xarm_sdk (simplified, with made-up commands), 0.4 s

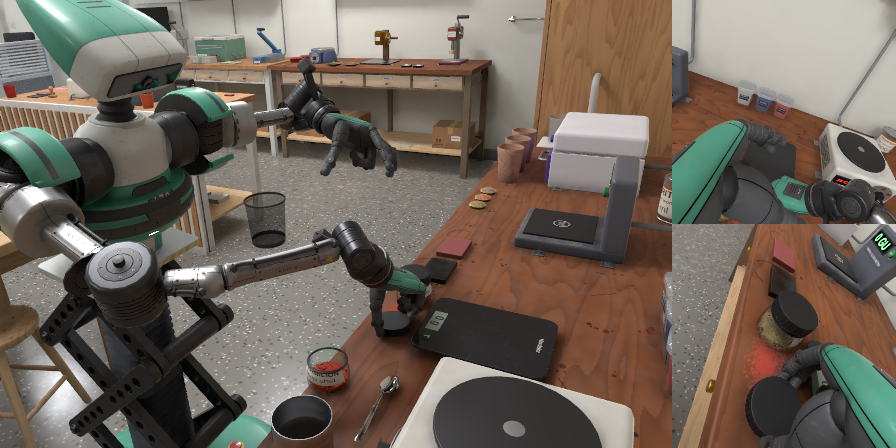R 593 66 16, 1 1 -100, 34 94 1, 55, tips 15 11 125, 24 82 125, 6 80 125, -10 40 63, -21 39 57. L 508 107 283, 36 -74 -56, -90 -43 -1, 96, tips 15 9 124, 24 -102 125, 6 -102 125, -10 -40 66, -22 -39 60. Camera 907 -681 564, -45 80 -40, 88 48 -5
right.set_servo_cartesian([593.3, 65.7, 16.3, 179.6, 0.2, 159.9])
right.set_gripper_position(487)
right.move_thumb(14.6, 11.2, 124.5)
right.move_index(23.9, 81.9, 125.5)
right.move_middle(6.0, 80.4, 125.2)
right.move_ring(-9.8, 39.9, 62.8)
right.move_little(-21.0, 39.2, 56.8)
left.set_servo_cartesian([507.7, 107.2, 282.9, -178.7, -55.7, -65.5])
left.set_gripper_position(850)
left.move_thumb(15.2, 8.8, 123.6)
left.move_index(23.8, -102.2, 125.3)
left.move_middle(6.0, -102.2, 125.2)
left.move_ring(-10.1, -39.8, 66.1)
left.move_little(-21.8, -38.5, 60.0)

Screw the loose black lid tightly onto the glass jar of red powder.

right.set_servo_cartesian([592.8, 64.7, 44.6, 179.6, 0.2, 158.9])
right.set_gripper_position(352)
right.move_thumb(18.9, 59.8, 108.5)
right.move_index(21.6, 53.0, 119.5)
right.move_middle(5.9, 57.4, 118.2)
right.move_ring(-9.8, 40.0, 58.0)
right.move_little(-20.9, 39.4, 54.3)
left.set_servo_cartesian([508.3, 102.9, 277.5, -178.7, -55.7, -65.9])
left.move_thumb(15.0, 9.2, 123.9)
left.move_index(23.8, -102.4, 126.0)
left.move_middle(5.9, -102.2, 125.2)
left.move_ring(-10.2, -39.9, 66.5)
left.move_little(-21.3, -38.6, 60.6)
